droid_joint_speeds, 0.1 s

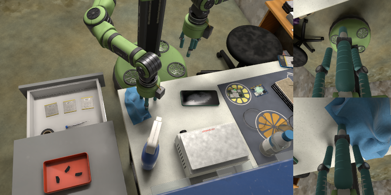R joints 77 31 -69 65 76 -96 23, 587 -213 273, -1 5 -100, 14 -99 -5, 49. L joints 106 13 -94 92 105 -89 90, 445 -15 379, 1 0 -100, 21 -98 0, 47. Torso joints 560. Camera 1010 -369 1051, -48 17 -86, 25 97 5

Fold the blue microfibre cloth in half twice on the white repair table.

[0.01, 0.04, 0.06, -0.27, -0.06, 0.04, 0.26, 0.52, 0.00, 0.00, 0.00, -0.01, 0.00, 0.00, 0.00, 0.54, 0.000]
